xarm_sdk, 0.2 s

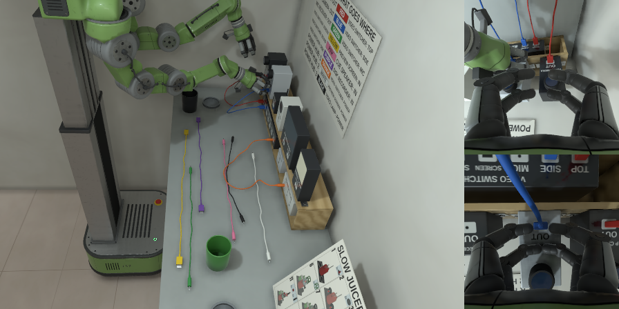R 688 191 168, 90 5 -43, -6 100 0, 21, tips 19 -19 130, 18 18 130, -18 8 129, -18 -8 129. L 605 298 277, 47 -8 -88, 17 99 0, 18, tips 18 17 131, 18 -17 131, -18 -17 130, -18 16 131. Base. Camera 318 -1248 1070, 12 73 -68, 99 -8 9
right.set_servo_cartesian([688.2, 190.6, 168.1, 179.8, 64.4, -176.7])
right.set_gripper_position(142)
right.move_thumb(19.0, -18.9, 129.9)
right.move_index(18.4, 18.1, 129.9)
right.move_middle(-18.4, 8.0, 129.2)
right.move_ring(-18.4, -7.5, 128.6)
left.set_servo_cartesian([605.1, 297.7, 277.5, 179.9, 28.3, 170.3])
left.set_gripper_position(120)
left.move_thumb(18.3, 16.6, 130.8)
left.move_index(18.4, -17.3, 130.6)
left.move_middle(-18.4, -17.0, 130.4)
left.move_ring(-18.4, 16.5, 130.6)
base.move(0.0, 0.0, 0.0)

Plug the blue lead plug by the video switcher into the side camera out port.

right.set_servo_cartesian([688.3, 190.8, 168.1, 179.9, 64.4, -176.7])
right.set_gripper_position(140)
right.move_thumb(19.0, -18.3, 129.4)
right.move_index(18.4, 17.6, 129.4)
right.move_middle(-18.4, 9.2, 129.5)
right.move_ring(-18.4, -9.6, 129.3)
left.set_servo_cartesian([604.9, 297.9, 277.9, 179.9, 28.3, 170.3])
left.move_thumb(18.4, 16.9, 131.2)
left.move_index(18.4, -17.6, 130.1)
left.move_middle(-18.4, -17.0, 130.3)
left.move_ring(-18.4, 16.2, 130.2)
base.move(-0.2, -0.1, 0.0)
